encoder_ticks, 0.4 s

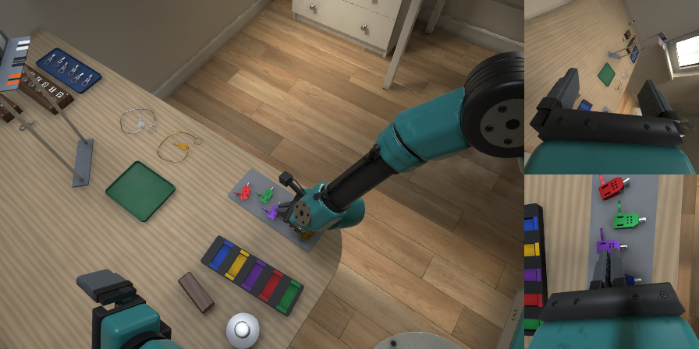R joints -12 56 101 43 -25 129, 695 -89 32, 68 11 -73, 15 -99 0, 3. L joints 1 19 94 95 -11 112, 712 306 416, 90 4 -44, 34 -70 63, 94. Camera 487 226 878, 33 -38 -87, -81 -58 -5
1912,2689,3198,2532,1765,3520,3,2055,2269,3113,3125,1928,3327,94

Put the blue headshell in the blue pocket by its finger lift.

1905,2679,3190,2573,1775,3484,0,2055,2269,3113,3125,1928,3327,94
